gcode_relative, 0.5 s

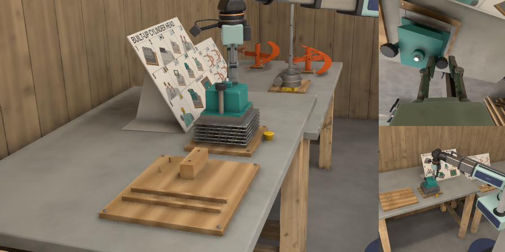R 565 397 148, 0 0 -100, 33 -94 0, 31. Base. Camera 209 1633 446, 34 -88 -32, -94 -35 -4

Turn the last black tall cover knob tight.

G91 G1 X0.0 Y0.0 Z0.0 A0.0 B0.0 C0.0 S0.3
